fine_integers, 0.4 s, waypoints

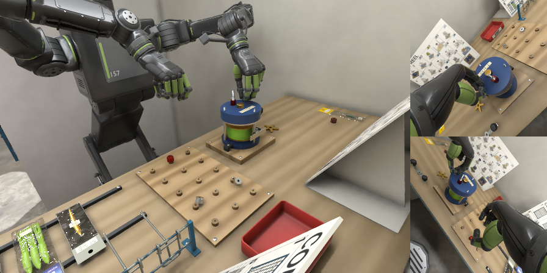R 384 -6 174, -1 0 -100, 91 42 0, 13, tips 18 27 106, 18 67 108, 6 43 74, -10 40 66, -22 39 60. L 465 204 147, 0 1 -100, -96 27 0, 7, tips 20 -36 124, 24 -59 125, 5 -56 125, -10 -41 58, -21 -41 53. Base. Camera 920 -343 408, -67 55 -49, 66 75 -7
38380,-641,17357,-16869,-26406,6,1343,1770,2683,10638,1751,6716,10806,642,4337,7399,-1001,4028,6614,-2164,3871,5965,46507,20412,14749,-18914,25002,119,662,1973,-3572,12381,2366,-5883,12480,481,-5585,12455,-956,-4066,5793,-2149,-4053,5254,0,0,0

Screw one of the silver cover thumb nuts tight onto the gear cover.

38403,-719,17348,-16753,-26482,8,1429,1762,2608,10646,1719,6772,10804,643,4370,7361,-1003,4017,6576,-2122,3882,5897,46392,20310,14692,-12981,28543,118,0,1357,-5651,11545,2134,-4758,12028,515,-4821,12081,-960,-4091,5741,-2159,-4186,5090,5,13,2
